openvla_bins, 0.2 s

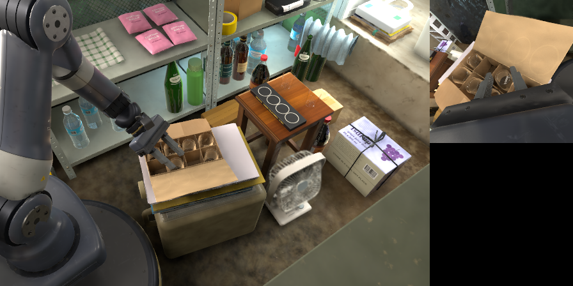R -112 43 931, 67 67 33, -43 71 -56, 40. Base. Camera 1298, 5 -60 -80

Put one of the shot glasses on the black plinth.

128 130 131 128 128 128 93 128 128 128
